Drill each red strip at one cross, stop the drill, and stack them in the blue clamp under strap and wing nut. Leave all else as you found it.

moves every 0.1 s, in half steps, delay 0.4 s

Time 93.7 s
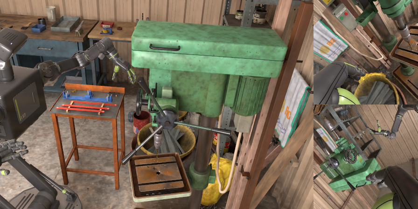C532 R392670426596473496508512599096t515488623i521606624m504606625r487607622l472604602e307732435 L460697618500600500403500525096t515512623i521394624m504394625r487393622l472396602e391691667

R500470500e499466509 L500470500e491458505
R498486501e499482509 L498484501e489472506
L498496501
hold
hold
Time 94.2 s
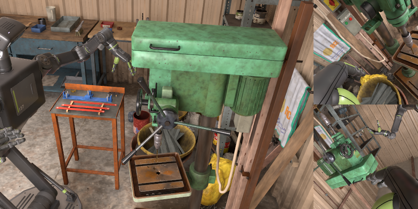C532 R392657426596473496508512599096t515488623i521606624m504606625r487607622l472604602e307718435 L460683618500600500403500525096t515512623i521394624m504394625r487393622l472396602e391677667

hold
hold
L500500500
L500506500500496500500
L502516499499492503500
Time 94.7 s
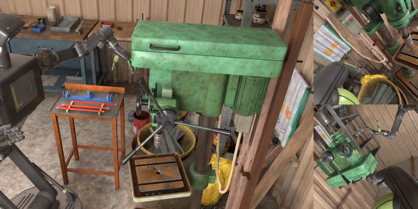C532 R392656426596473496508512599096t515488623i521606624m504606625r487607622l472604602e307718435 L460683618500600500403500525096t515512623i521394624m504394625r487393622l472396602e391676668

L503526501500490504500e501516497
L503538501498486507500e502526495
L501548502498480507500e500530494
R500498500 L501556504498476507500e496530495
L498562505496474508500e493534494
L495568508496470508500e491540493
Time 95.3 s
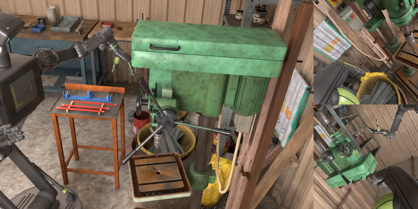C532 R392656426596473496508512599096t515488623i521606624m504606625r487607622l472604602e307717435 L461686618498600499402499521096t515512623i521394624m504394625r487393622l472396602e391678668

L489576511497466510500e486544492
L484580515499462509500e479544495
L480582520498460507500e471544496
L473582525500458504500e464542496
L466580530501456504500e458542496
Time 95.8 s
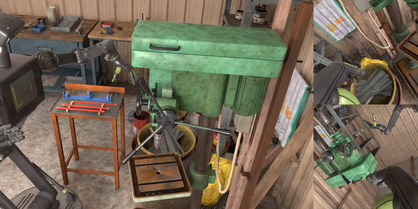C532 R392656426596473496508512599096t515488623i521606624m504606625r487607622l472604602e307717435 L460702619491600495400491497096t515512623i521394624m504394625r487393622l472396602e389687666

L461578534501454504500e454540496
L455576538503454503500e449536496
L450570542505456502500e444530498
L447562546506456500500e442524498
L445554546508458499500e442520498
